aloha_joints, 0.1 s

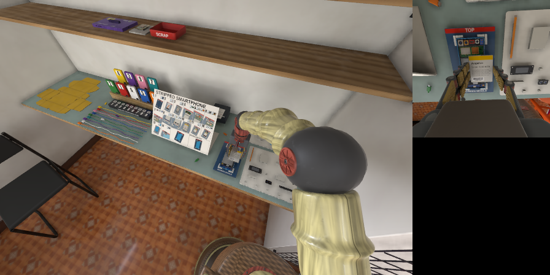R joints -34 13 35 85 -1 46 26, 516 325 867, 1 0 -100, 15 -99 0, 61. Torso joints 130. Camera 41 234 1613, 52 31 -79, 52 -86 0
[-0.592, 0.228, 0.610, 1.478, -0.011, 0.811, 0.450, 0.46, 0.130]

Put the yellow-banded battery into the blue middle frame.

[-0.632, 0.234, 0.612, 1.475, -0.002, 0.805, 0.484, 0.44, 0.130]
